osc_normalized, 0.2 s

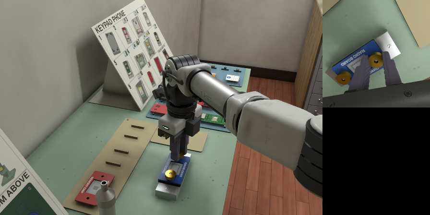R 714 36 49, 0 0 -100, -36 -93 0, 22. Base. Camera 570 638 563, 26 -81 -53, -95 -30 1

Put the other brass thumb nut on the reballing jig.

[0.000, 0.000, 0.000, 0.000, 0.005, -0.660, 0.80, 0.000, 0.000, 0.000]
